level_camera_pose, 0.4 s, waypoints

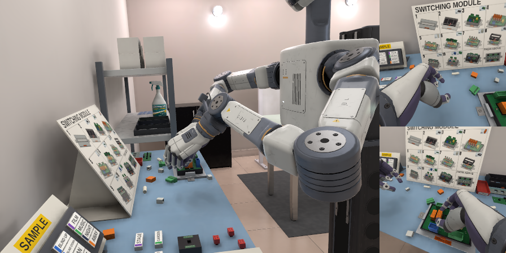R -22 286 995, 6 80 -60, -99 0 -11, 10, tips 16 29 124, 16 63 125, 7 45 63, -10 43 56, -22 42 51. L -48 253 795, -19 87 46, 93 0 37, 19, tips 15 -23 124, 15 -71 125, 6 -43 74, -10 -40 65, -22 -39 59. Base. Camera 351, -1 18 98, 100 6 0
R494572499506580440401500489010t500500500i500500500m500500500r500500500l500500500 L488563449481587546593500537019t500500500i500500500m500500500r500500500l500500500 B500500500

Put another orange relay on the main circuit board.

R494572499503580440401495489000t501517495i501485495 Li500501500
